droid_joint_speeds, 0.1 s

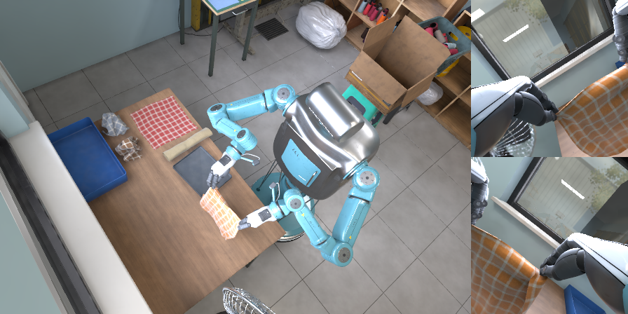R joints 70 31 -47 126 22 -93 60, 561 -111 310, 45 14 -88, 89 2 45, 0, tips 17 41 125, 21 48 125, 7 48 126. L joints 72 30 -53 123 24 -88 68, 565 77 293, 40 -23 -89, -91 0 -41, 0, tips 10 -40 124, 21 -43 123, 9 -51 127. Torso joints 255. Base. Camera 948 261 1505, -39 -31 -87, -78 61 13

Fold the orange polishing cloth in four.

[-0.03, 0.00, 0.00, -0.02, 0.01, -0.02, 0.02, 1.00, 0.000, 0.000, 0.000, 0.000, 0.000, 0.000, 0.000, 0.000, 0.000, 0.19, -0.09, -0.13, 0.04, -0.08, -0.31, -0.11, 1.00, 0.000, 0.000, 0.000, 0.000, 0.000, 0.000, 0.000, 0.000, 0.000, 0.000, 0.000, 0.000, 0.00]
